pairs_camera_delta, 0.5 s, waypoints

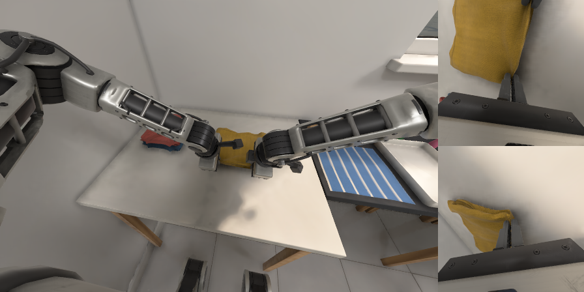R 124 67 519, -3 32 95, -16 93 -32, 4. L -7 52 536, 18 35 92, -16 93 -32, 5. Base. Camera 440, 0 -71 -70

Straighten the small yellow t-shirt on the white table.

R: position x=+0 y=+1 z=+1 rotation rx=-0.1 ry=+0.0 rz=+0.0 grip=+26 | L: position x=+0 y=+1 z=+1 grip=+25
